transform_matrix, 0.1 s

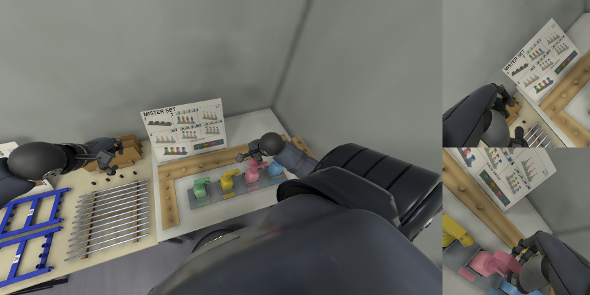R 320 -351 212, -25 -16 -95, 95 -23 -21, 17, tips 18 28 125, 24 62 125, 1 58 125, -10 43 56, -22 41 51. L 500 120 361, 0 0 -100, -88 48 0, 24, tips 16 -20 106, 17 -74 107, 6 -44 74, -10 -40 66, -21 -39 59. Base. Head -31 56. Camera 111 -37 817, 48 -29 -83, -52 -85 0
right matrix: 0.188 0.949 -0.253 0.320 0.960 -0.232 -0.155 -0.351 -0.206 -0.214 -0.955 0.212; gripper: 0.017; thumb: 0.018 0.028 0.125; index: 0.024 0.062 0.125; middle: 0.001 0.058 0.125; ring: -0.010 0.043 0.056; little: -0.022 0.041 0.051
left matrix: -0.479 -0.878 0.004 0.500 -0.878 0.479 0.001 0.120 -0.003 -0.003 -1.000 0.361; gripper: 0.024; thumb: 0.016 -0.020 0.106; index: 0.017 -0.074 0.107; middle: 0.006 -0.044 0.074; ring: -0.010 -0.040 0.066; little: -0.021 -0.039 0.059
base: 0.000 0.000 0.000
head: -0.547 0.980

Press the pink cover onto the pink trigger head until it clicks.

right matrix: 0.195 0.949 -0.248 0.318 0.959 -0.238 -0.155 -0.350 -0.206 -0.207 -0.956 0.207; gripper: 0.002; thumb: 0.019 0.061 0.111; index: 0.022 0.047 0.120; middle: 0.005 0.045 0.119; little: -0.021 0.041 0.052
left middle: 0.006 -0.044 0.073; ring: -0.010 -0.040 0.065
